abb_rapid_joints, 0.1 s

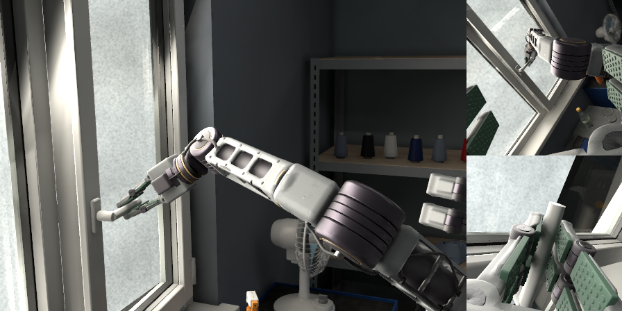R joints 129 -8 92 87 93 55 37, 562 -746 1520, 65 -53 -55, -43 35 -83, 16. L joints 77 23 -13 117 -74 73 -10, 353 21 1683, 1 -100 -7, -95 1 -31, 112. Torso joints 495. Camera 798 482 1856, -35 -92 -18, -93 36 -2
T_ROB_R: MoveAbsJ [129.3,-8.0,92.0,86.9,93.3,54.9,37.0], vmax, fine, tool0;
T_ROB_R: g_MoveTo 15.8;
T_ROB_L: MoveAbsJ [76.7,23.3,-13.2,116.9,-74.1,72.6,-10.4], vmax, fine, tool0;
T_ROB_L: g_MoveTo 112.0;
Set_torso [495.4];

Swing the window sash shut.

T_ROB_R: MoveAbsJ [126.4,-5.7,91.5,81.6,91.6,53.1,44.6], vmax, fine, tool0;
T_ROB_R: g_MoveTo 0.0;
T_ROB_L: MoveAbsJ [76.7,23.2,-13.2,116.9,-74.1,72.6,-10.4], vmax, fine, tool0;
